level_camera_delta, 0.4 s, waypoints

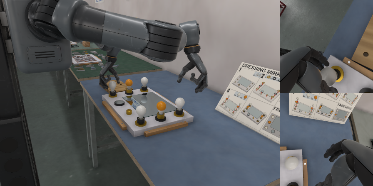R 212 292 861, -41 91 4, 87 40 -27, 68, tips 16 5 124, 27 89 125, 6 89 124, -13 40 66. L -157 401 1177, 42 91 -5, 91 -41 9, 56, tips 17 -10 124, 27 -83 125, 6 -83 124, -13 -40 62. Base. Camera 507, 0 36 93, 100 -1 0

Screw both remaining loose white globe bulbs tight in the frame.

R500500500500500500499t500501500i500500500m500500500r500500500 L500500498499408500497t500499500i500501500m500501500r500500505 B500500500
